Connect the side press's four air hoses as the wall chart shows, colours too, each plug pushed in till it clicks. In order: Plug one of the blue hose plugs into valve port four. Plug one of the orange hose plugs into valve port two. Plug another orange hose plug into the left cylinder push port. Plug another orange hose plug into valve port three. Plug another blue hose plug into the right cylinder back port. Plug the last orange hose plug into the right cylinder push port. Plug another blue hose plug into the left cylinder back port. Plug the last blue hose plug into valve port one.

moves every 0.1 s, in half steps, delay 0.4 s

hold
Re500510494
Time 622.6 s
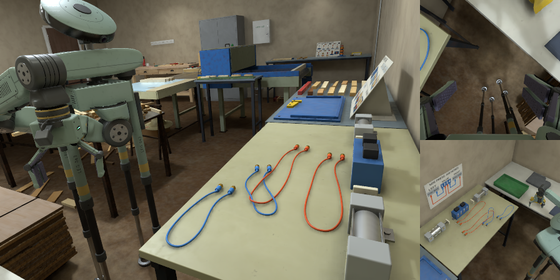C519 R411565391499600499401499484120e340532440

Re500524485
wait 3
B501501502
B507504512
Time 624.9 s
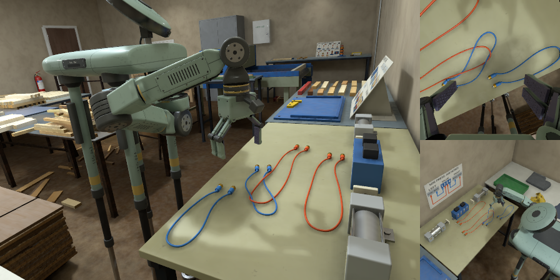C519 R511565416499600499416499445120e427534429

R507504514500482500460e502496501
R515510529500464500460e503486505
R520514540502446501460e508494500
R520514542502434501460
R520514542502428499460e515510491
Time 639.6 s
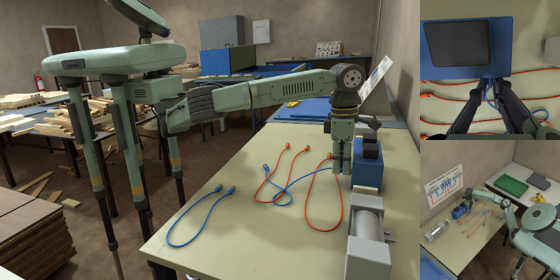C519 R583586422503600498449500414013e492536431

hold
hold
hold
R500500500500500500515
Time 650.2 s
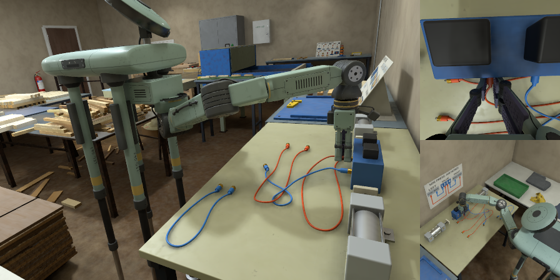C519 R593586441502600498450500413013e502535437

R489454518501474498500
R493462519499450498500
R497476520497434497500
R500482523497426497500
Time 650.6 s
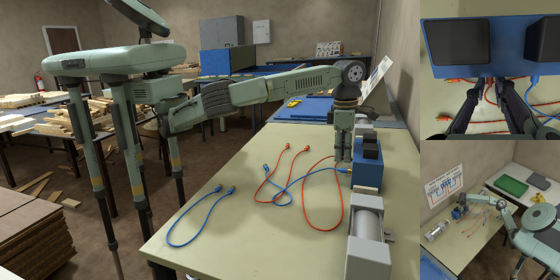C519 R593585442502600499451500413021e501534437

R502490525497424497500
R506496526496428499500
R506500524494428498500
R508504525495426497500
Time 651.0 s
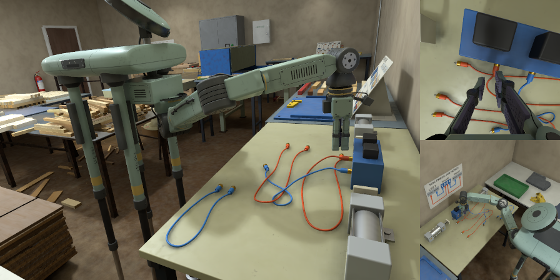C519 R591577446505600498481499402021e499532437

R509508523495426497500
R510510523495428497500
R516518525494430498500
R525530525494436498500
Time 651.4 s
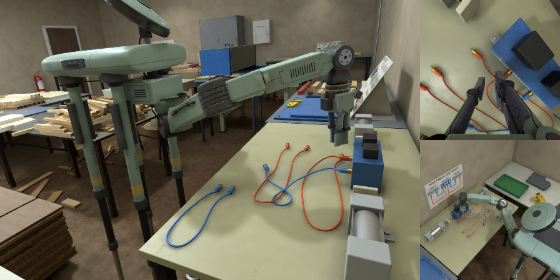C519 R592576451507600498534496406021e500533437

R529540522494452498500
R529544516
R523534508501496498500
R514518504
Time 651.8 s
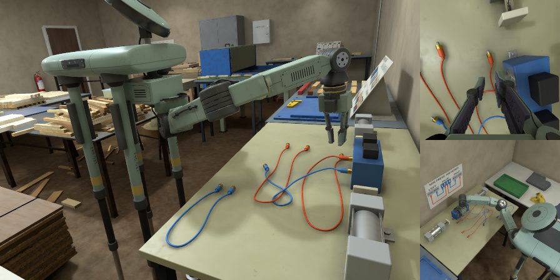C519 R594578456510600499577492437021e502536437

R502504501500500500500
hold
hold
R501518498
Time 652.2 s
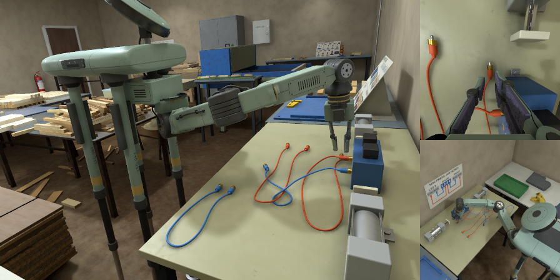C519 R600587460511599499589490456021e507541438

R502534499500498500500
R502538501
R500528500
R498516499
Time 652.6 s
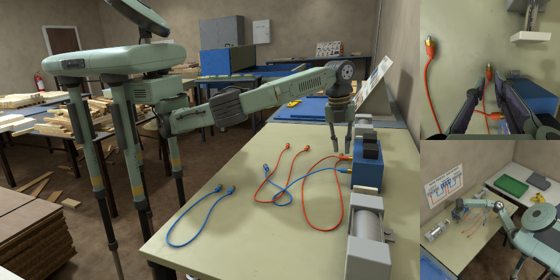C519 R600587460511599499589490456021e507542438

hold
hold
hold
R500498500500500500479
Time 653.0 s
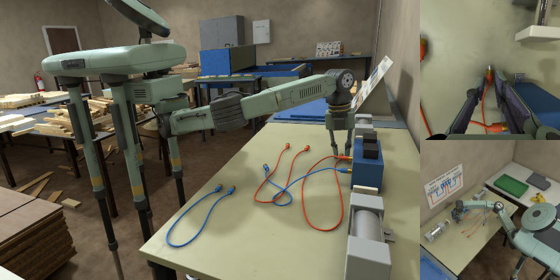C519 R600594460511599499589490457021e507545437

hold
hold
hold
hold
hold
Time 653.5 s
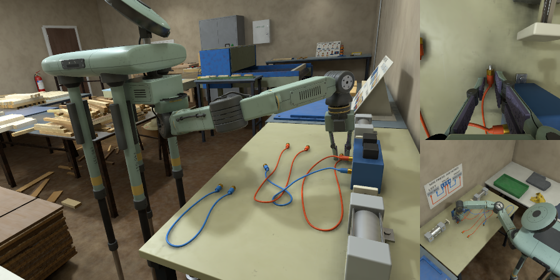C519 R600595460511599499589490456020e507545437

hold
hold
hold
hold
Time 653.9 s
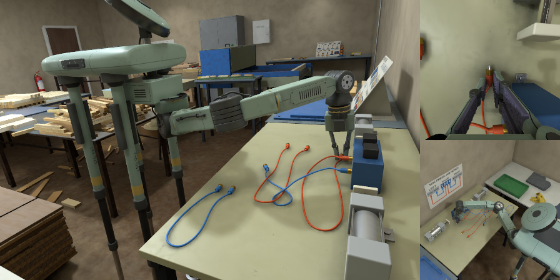C519 R600594460511599499589490457013e507545437

R489478512
R480454528501502498500
R484442554509516496500
R499448574517534496500
R517466585526546496500
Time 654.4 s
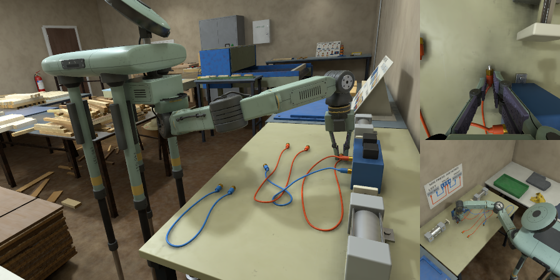C519 R600594460511599499589490456013e507545437

R531484587530552497500
R537496580532554498500
R538498576533554500500
R535498571535554501500
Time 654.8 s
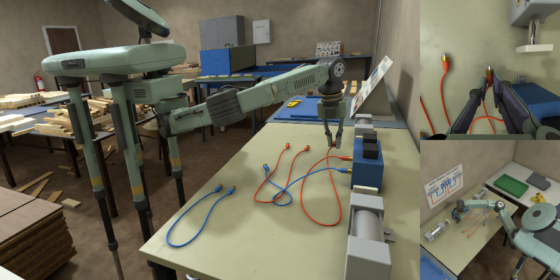C519 R598584470513599503583491445013e506540438

R535498571536554503500
R535500571538554506500
R537500574537554510500
R537498574538552512500
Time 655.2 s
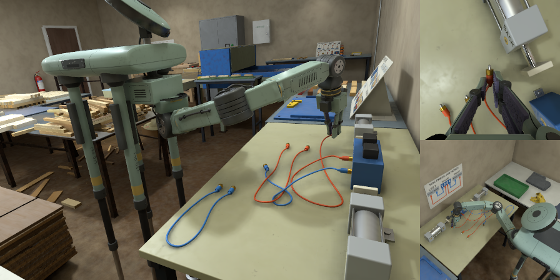C519 R605582488518596519556506417013e512541442

R537496574538550512500
R536498576540550514500
R540500577537546516500
R549508575537542518500
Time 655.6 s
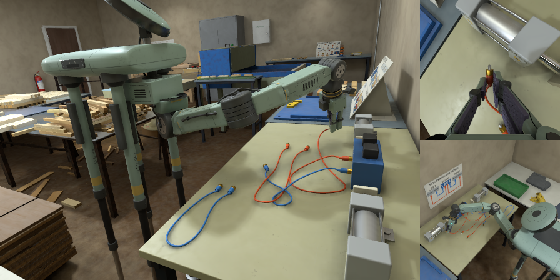C519 R612582503525590535519531407013e517545445

R555516568535538517500
R553524543524526510500
R542526515512512503500
R523518500
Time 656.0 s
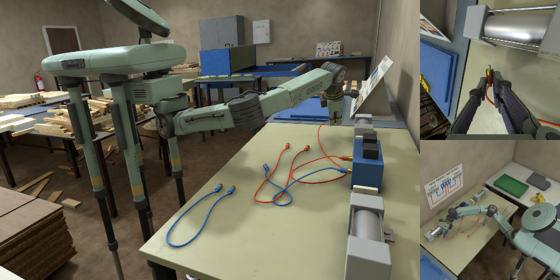C519 R621581519530581549481556419013e522548450

hold
R501500498
hold
hold
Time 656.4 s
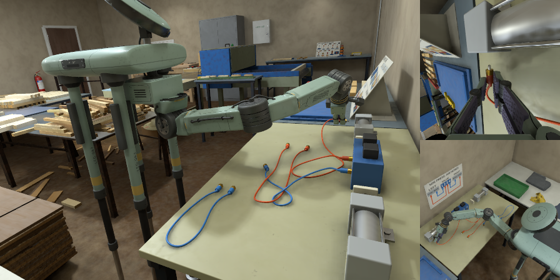C519 R631585529533575557462566436013e529554457

hold
R502500499
R507500498
R509500496499500502500
R509500496
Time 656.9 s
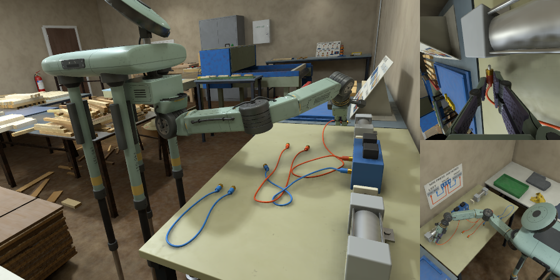C519 R632586529534574557462567436013e530554457

R509500496
R510500494
R510500494
R510500494
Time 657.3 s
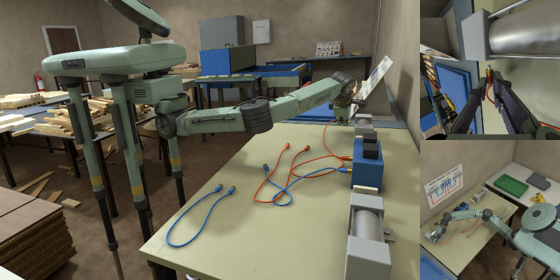C519 R633586528534575557462567436013e530554458

R510500494
R510500494
R514500493
R517500492
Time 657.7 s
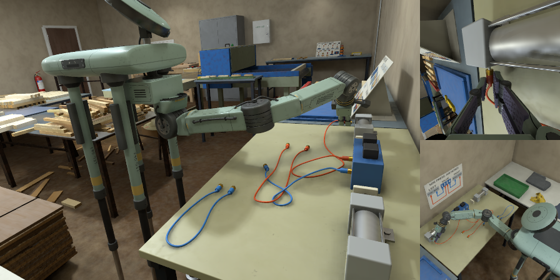C519 R635586527533575557462566436013e532555460

R520500489
R520500489
hold
R508500494
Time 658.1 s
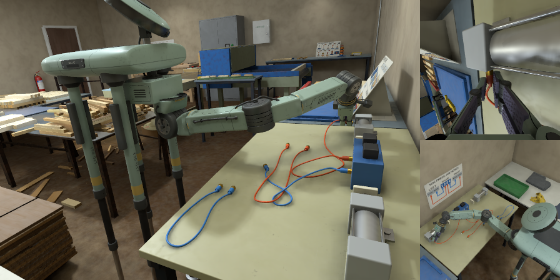C519 R636586527532575558461566436013e533555462

R503500497
R501500498
R496500499
R496498499
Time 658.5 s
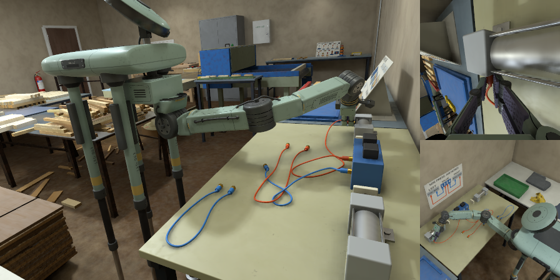C519 R638586526532575558461566435013e534555463

R496498499
hold
hold
R500498500500500500500
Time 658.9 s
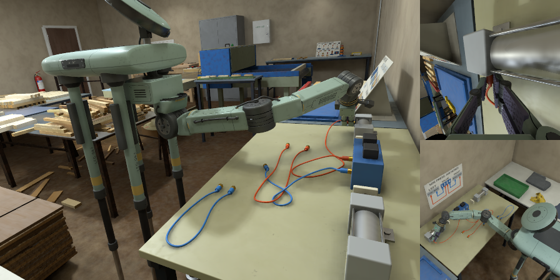C519 R638586526533575557462566436013e533555462

hold
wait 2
R498500499500500500514
hold
hold
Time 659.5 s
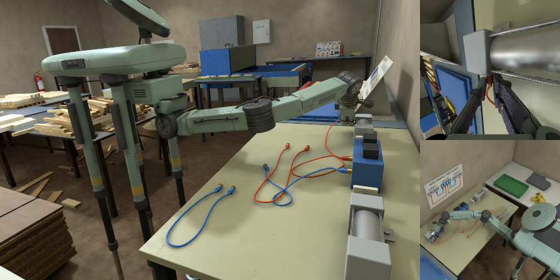C519 R638586526534575557462566436013e533555462

R500500500
R498498499
R482480489496498499500
R461462475493492496500
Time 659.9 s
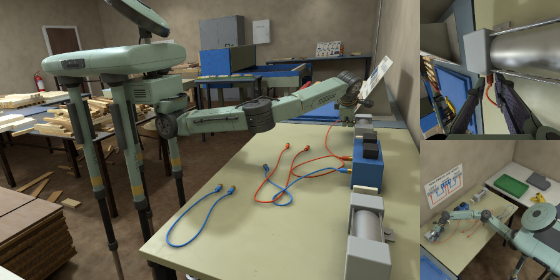C519 R637586526534575557462566436023e533555462

R437456463482478489500
R418462458469462484500
R409474460461450482500
R412488465461446484500
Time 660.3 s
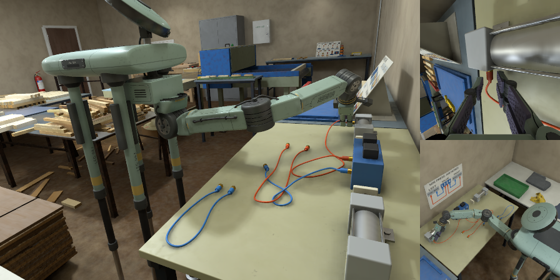C519 R635584525533576556463566434027e532554460

R416498466460442486500
R418502466462440488500
R415500468463438490500
R419502469465438493500
